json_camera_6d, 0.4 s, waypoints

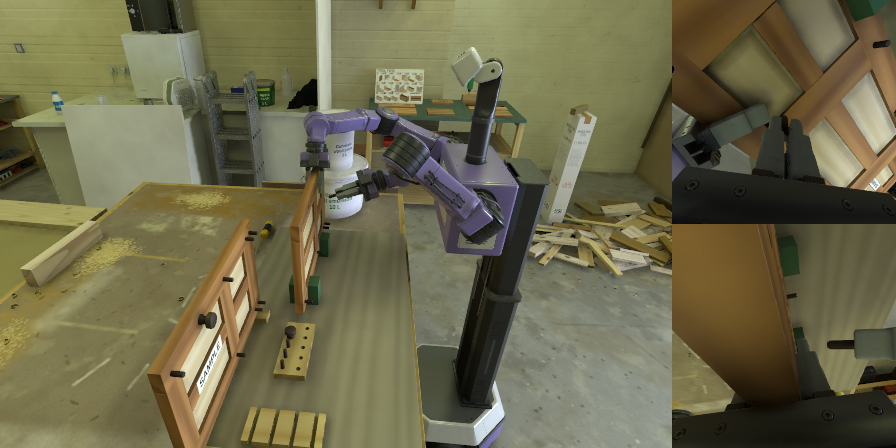R -72 -116 1336, -4 99 15, 99 5 -9, 28. L 12 -101 1326, -95 31 11, 25 89 -38, 9. Base. Camera 866, 0 -86 -51
{"right": {"position": [-0.072, -0.116, 1.336], "rotation": [0.093, -0.145, 0.985, 0.995, 0.053, -0.086], "gripper": 0.028}, "left": {"position": [0.012, -0.101, 1.326], "rotation": [0.214, 0.328, 0.920, 0.245, 0.894, -0.376], "gripper": 0.009}, "base": [0.000, 0.000, 0.000]}

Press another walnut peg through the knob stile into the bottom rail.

{"right": {"position": [-0.075, -0.104, 1.341], "rotation": [0.091, -0.133, 0.987, 0.995, 0.046, -0.086], "gripper": 0.018}, "left": {"position": [0.022, -0.181, 1.407], "rotation": [0.111, 0.448, 0.887, 0.012, 0.892, -0.452], "gripper": 0.000}, "base": [0.000, 0.000, 0.000]}
